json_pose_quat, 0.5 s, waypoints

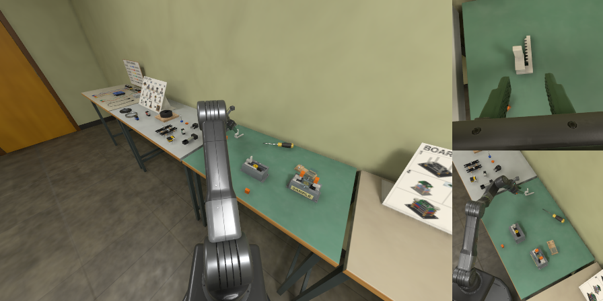R 847 -40 87, 43 -44 -79, -71 -71 1, 42. Base. Camera -80 2 618, 79 1 -61, 1 -100 0
{"arm": {"position": [0.847, -0.040, 0.087], "rotation": [0.131, 0.874, -0.359, 0.299], "gripper": 0.042}, "base": [0.000, 0.000, 0.000]}

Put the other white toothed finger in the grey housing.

{"arm": {"position": [0.860, -0.037, 0.086], "rotation": [0.130, 0.870, -0.362, 0.307]}}
